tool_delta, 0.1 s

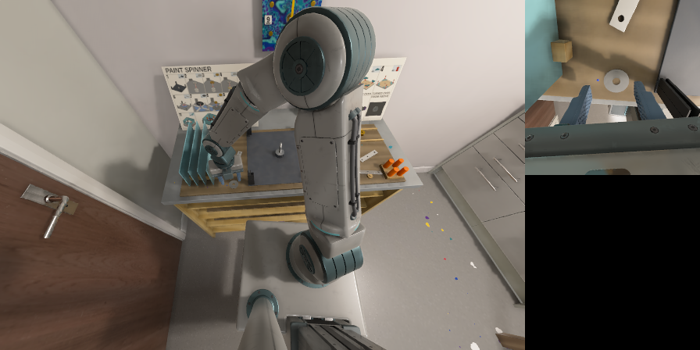R -126 606 341, 0 100 0, 97 0 24, 55. Base. Camera 660, 0 86 51, 100 0 0

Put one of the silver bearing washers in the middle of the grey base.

R500504509500500510500 B500500500
